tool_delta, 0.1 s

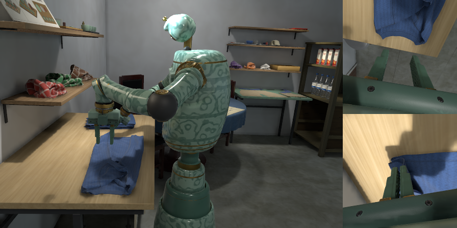R -346 535 1561, -56 83 -4, 83 56 3, 4. L -238 373 944, 0 100 1, 100 0 5, 41. Base. Camera 1397, 1 26 97, 100 -5 0

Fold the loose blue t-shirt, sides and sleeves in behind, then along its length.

R500515505506500500502 B500500500
